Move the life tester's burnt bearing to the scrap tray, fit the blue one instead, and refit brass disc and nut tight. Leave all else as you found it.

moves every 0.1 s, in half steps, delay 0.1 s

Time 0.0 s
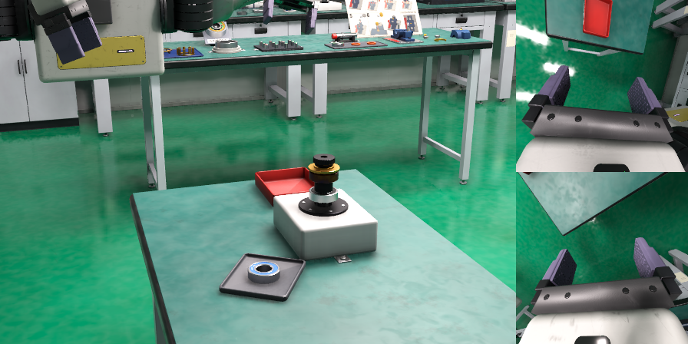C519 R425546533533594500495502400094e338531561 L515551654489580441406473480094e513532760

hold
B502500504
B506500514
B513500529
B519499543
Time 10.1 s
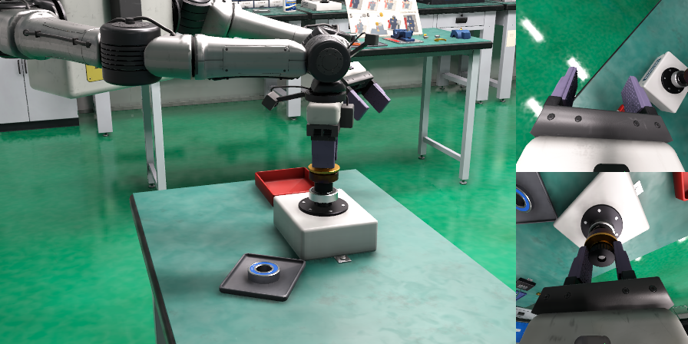C519 R526596534500600500519500598036e444546536 L556587591559561447434500425072e542570696

hold
hold
R500500500
hold
hold
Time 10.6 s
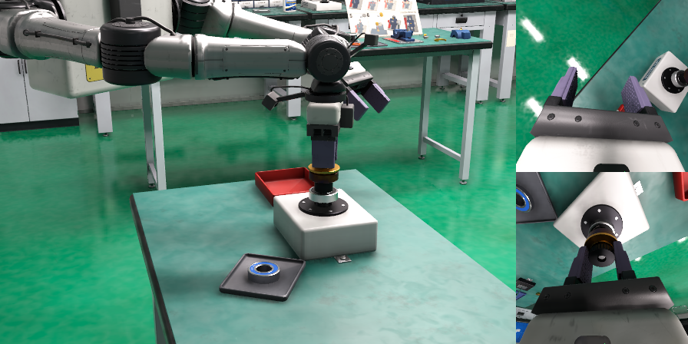C519 R526596534500600500519500598036e444546536 L556587591559561447434500425072e542570696

hold
R500500500500500500511
hold
hold
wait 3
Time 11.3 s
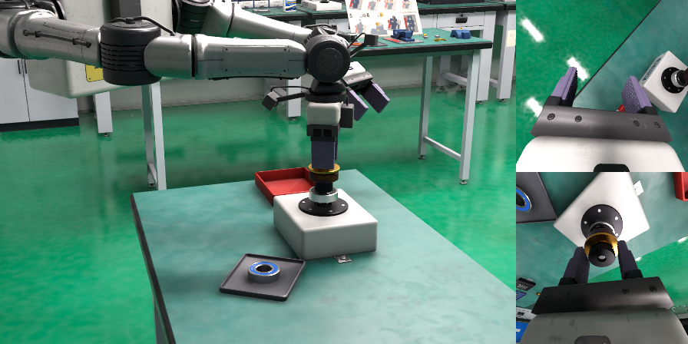C519 R526596534500600500519500598047e444546536 L556587591559561447434500425072e542570696

hold
R498500500500510500500
R496500501500526502500
R496500501500554502500
R500500500500584500500
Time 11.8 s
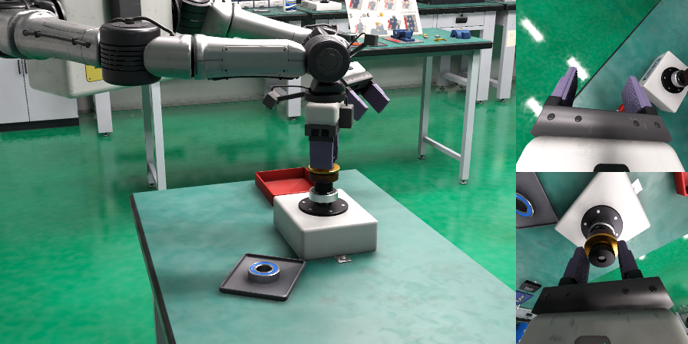C519 R525596534500600500533500594047e444546536 L556587591559561447434500425072e542570696

R500500500500600500500
R500500500500604500500
R500500500500606500500
R500500500500606500500
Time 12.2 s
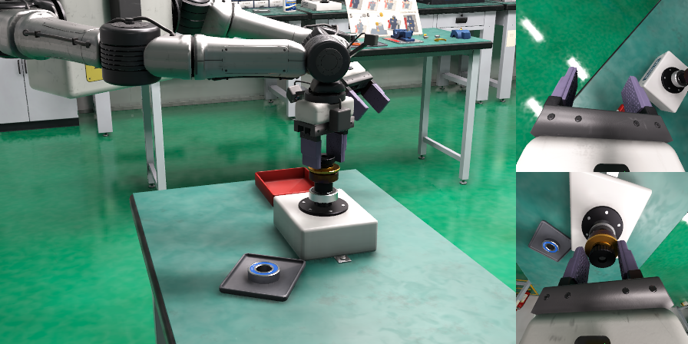C519 R525596534500600500589500546047e444547536 L556587591559561447434500425072e542570696

R500500500500606500500
R500500500500606500500
R500500500500606500500
R500500500500606500500
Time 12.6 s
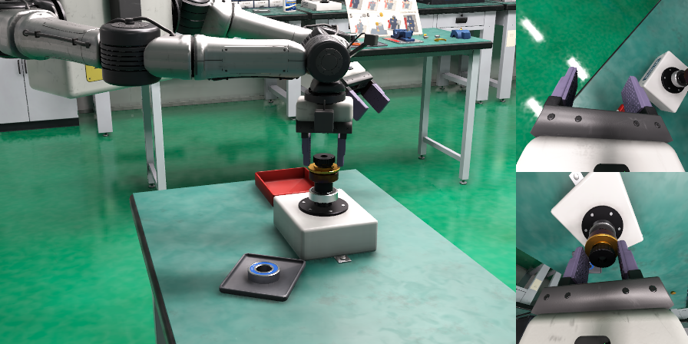C519 R525596534500600500595500469047e444547536 L556587591559561447434500425072e542570696

R500500500500606500500
R500500500500606500500
R500500500500606500500
R500500500500606500500
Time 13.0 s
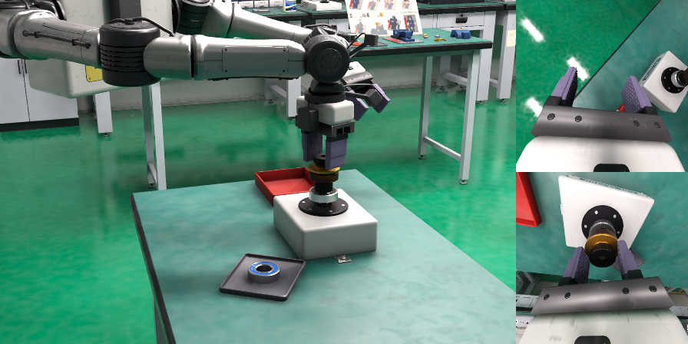C519 R526596534500600500543500410047e444547536 L556587591559561447434500425072e542570696

R500500500500606500500
R500500500500606500500
R500500500500606500500
R500500500500606500500
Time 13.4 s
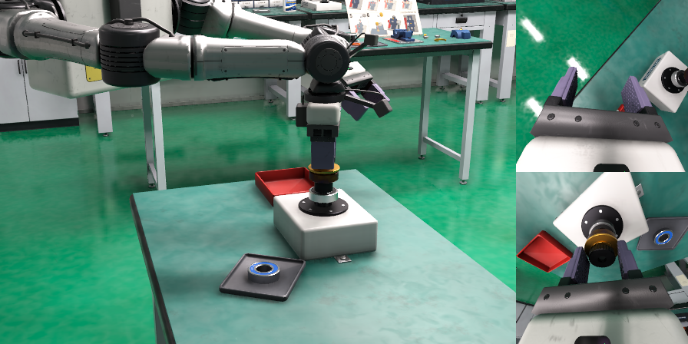C519 R526596534500600500466500406047e444547536 L556587591559561447434500425072e542570696

R500500500500606502500
R500500500500606502500
R500500500500606500500
R500500500500604500500
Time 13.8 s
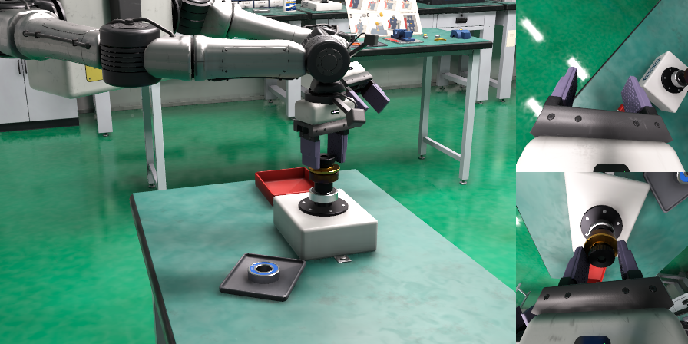C519 R526596534500600500409500460047e444547536 L556587591559561447434500425072e542570696

R500500500500604500500
R500500502500606500500
R500500500500606500500
R500500500500606500500
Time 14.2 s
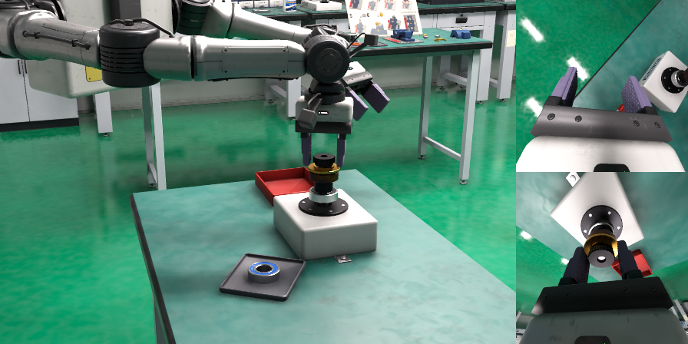C519 R526596534500600500407500537047e444547536 L556587591559561447434500425072e542570696

R500500500500606500500
R500500500500606500500
R500500498500578502500
R500500500500536502500
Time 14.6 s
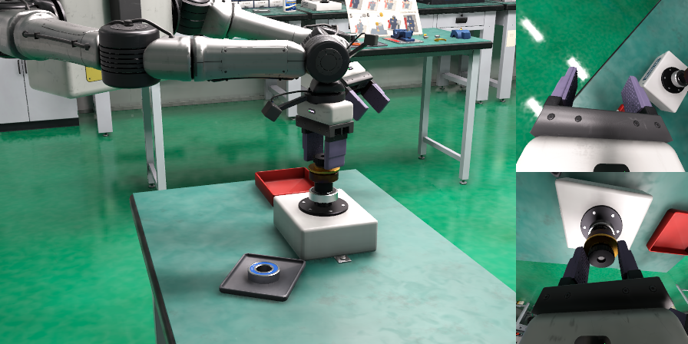C519 R526596534500600500460500591047e444547536 L556587591559561447434500425072e542570696

hold
hold
R500500500500498500483
hold
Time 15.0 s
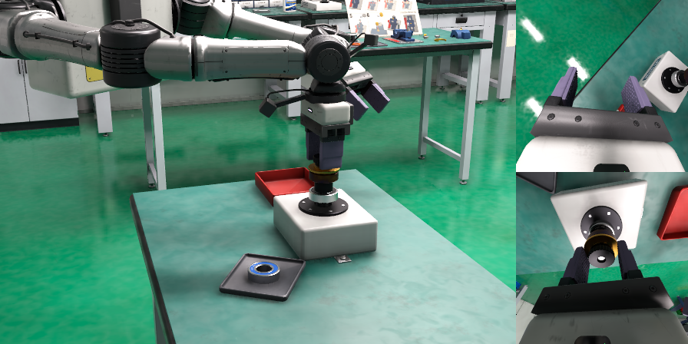C519 R526596534499600500467500595047e444547536 L556587591559561447434500425072e542570696

hold
hold
hold
R498500500500472500500
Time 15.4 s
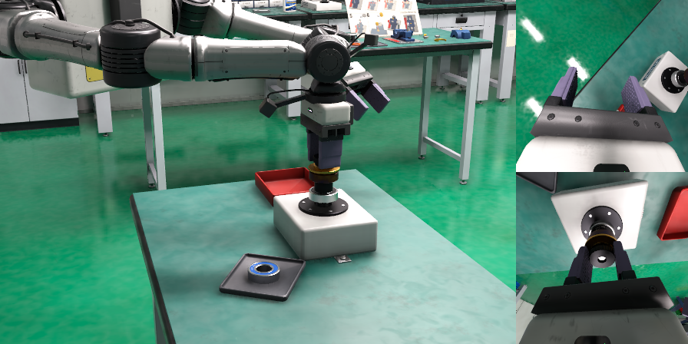C519 R526596534500600500467500594036e444547536 L556587591559561447434500425072e542570696

R498500500500428500500
R498500500500400500490
R498500500500392500500
R498500502500390500500
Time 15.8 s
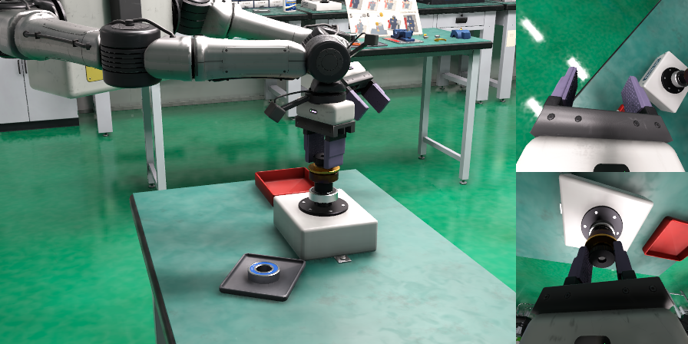C519 R526596534500600500422500563036e444547536 L556587591559561447434500425072e542570696

R498500502500390500500
R498500502500390500500
R498500502502392500500
R498500500502390500500
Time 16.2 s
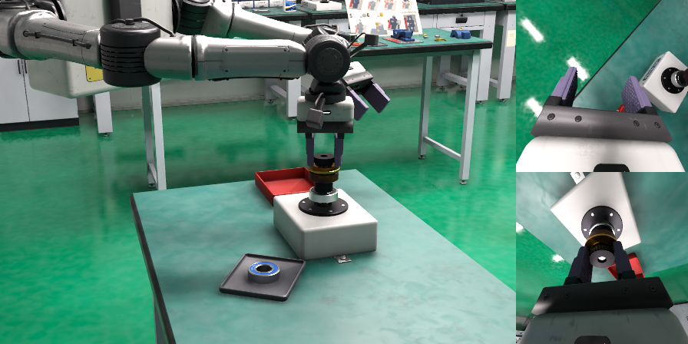C519 R526596534500600500401500486036e444547536 L556587591559561447434500425072e542570696

R498500500500390500500
R498500500500392500500
R498500502500392500500
R498500500500390500500
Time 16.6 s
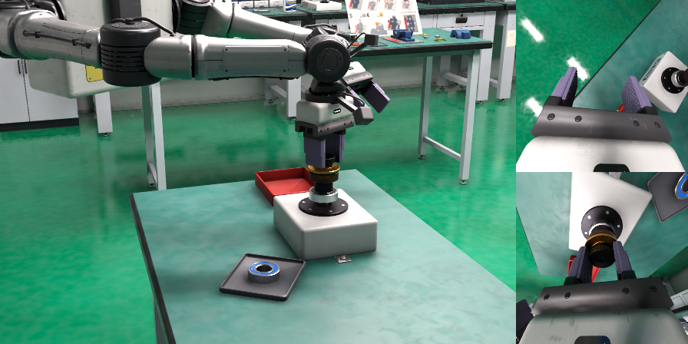C519 R526596534500600500443500418036e444547536 L556587591559561447434500425072e542570696

R498500500500390500500
R498500500500390500500
R498500500500390500500
R498500500500390500500
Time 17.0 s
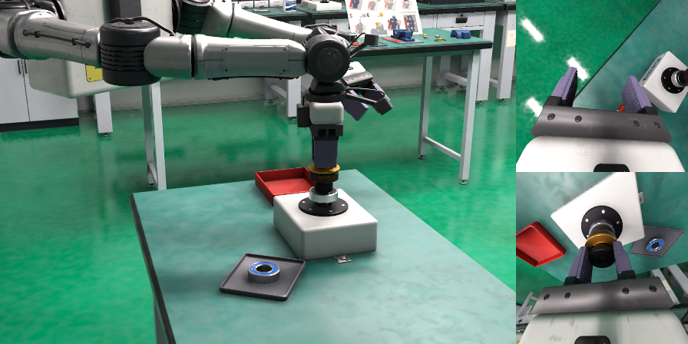C519 R526596534500600500522500402036e444546536 L556587591559561447434500425072e542570696

R498500500500392500500
R498500500500392500500
R498500500500390500500
R498500500500390500500
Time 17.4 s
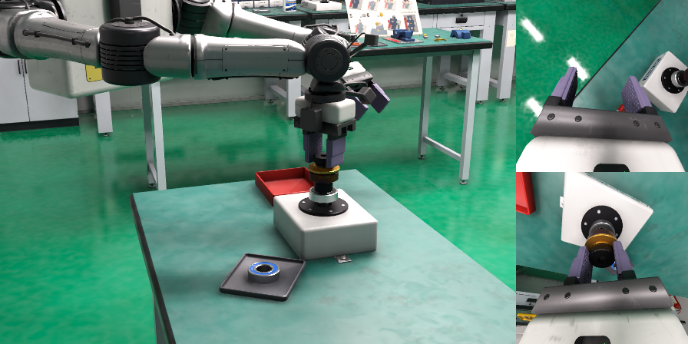C519 R526596534500600500586500449036e444546536 L556587591559561447434500425072e542570696

R498500500500390500500
R498500500500390500500
R498500500500392500500
R498500500500392500500
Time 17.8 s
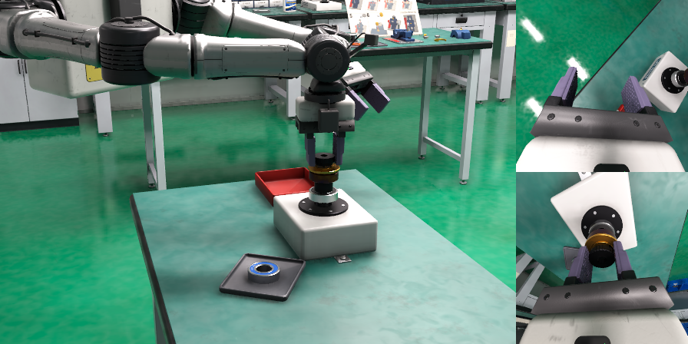C519 R526596534500600500596500529036e444546536 L556587591559561447434500425072e542570696

R498500500500392500500
R498500500500392500500
R498500500500392500500
R498500500500418500500
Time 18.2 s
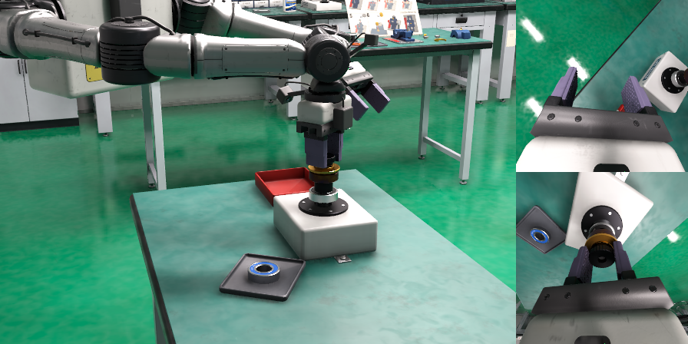C519 R526596534500600500545500589036e444546536 L556587591559561447434500425072e542570696

R500500500500462500500
hold
hold
R498500500500500500511
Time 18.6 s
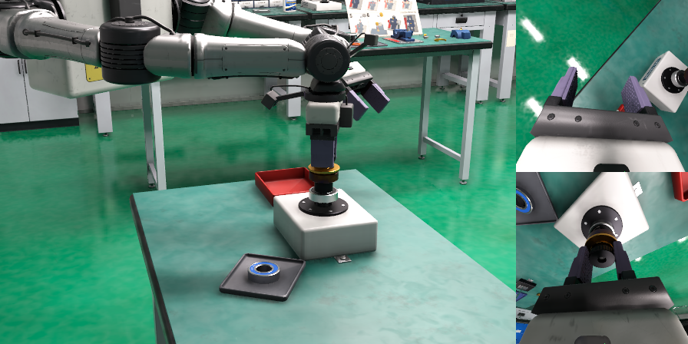C519 R526596534500600500520500598036e444546536 L556587591559561447434500425072e542570696

hold
hold
hold
hold
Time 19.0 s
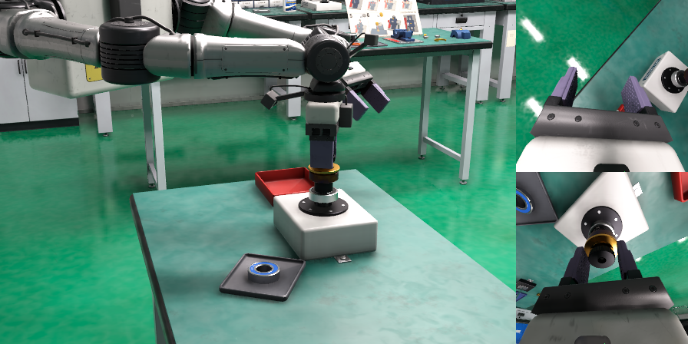C519 R525596534500600500520500598047e444546536 L556587591559561447434500425072e542570696

R502500500500528500500
R502500500500572500500
R500500500500600500500
R500500500500608500500
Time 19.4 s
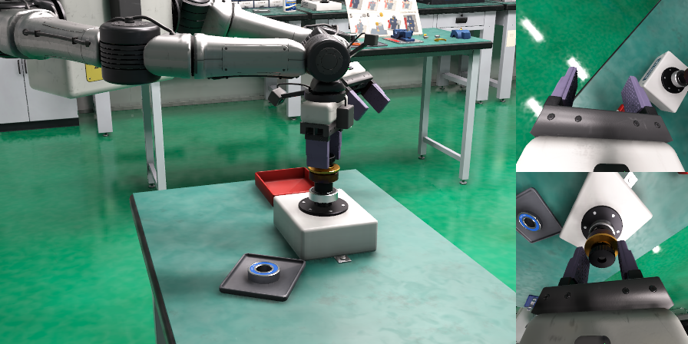C519 R526596534500600500561500579047e444546536 L556587591559561447434500425072e542570696

R500500500500608500500
R500500500500608500500
R500500500500610500500
R500500500500610500500
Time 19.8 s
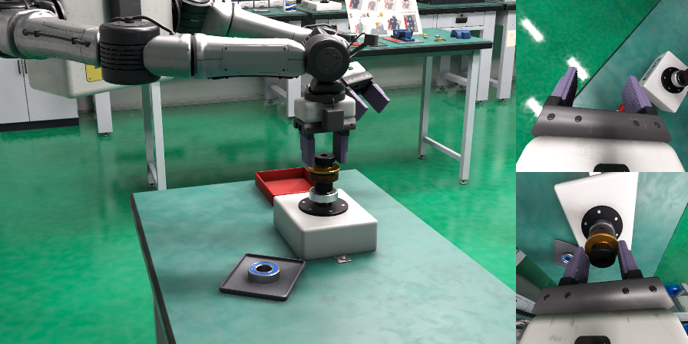C519 R526596534500600500600500509047e444546536 L556587591559561447434500425072e542570696

R500500500500608500500
R500500500500608500500
R500500500500608500500
R500500500500608500500
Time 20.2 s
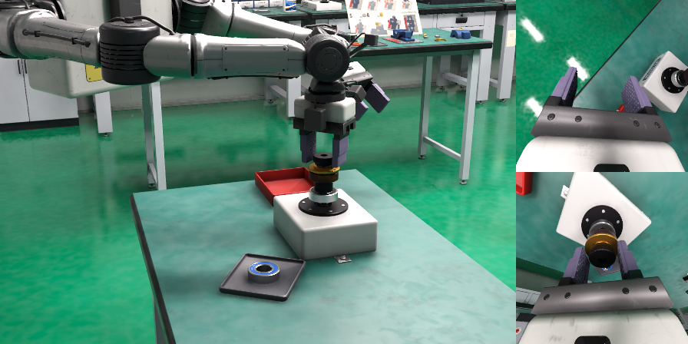C519 R526596534500600500575500433047e444546536 L556587591559561447434500425072e542570696

R500500500500608500500
R500500500500610500500
R500500500500610500500
R500500500500608500500
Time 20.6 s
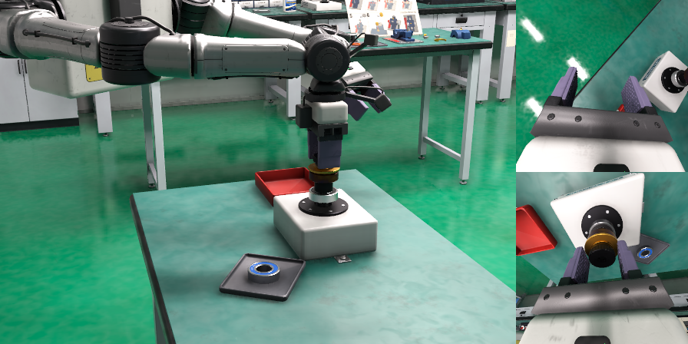C519 R526596534500600500501500400047e444546536 L556587591559561447434500425072e542570696

R500500500500608500500
R500500500500608500500
R500500500500608500500
R500500500500608500500
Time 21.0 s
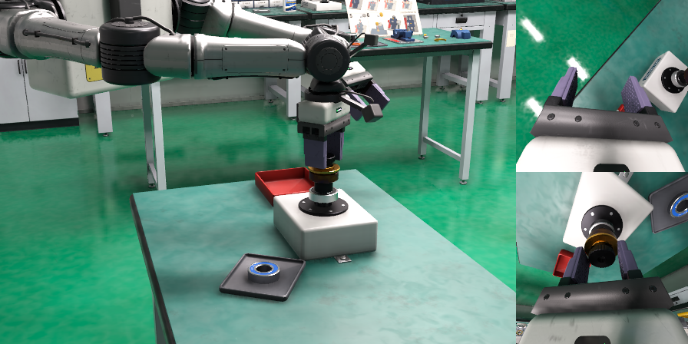C519 R526596534500600500428500430047e444546536 L556587591559561447434500425072e542570696

R500500500500608500500
R500500500500608500500
R500500500500610500500
R498500500500610500500
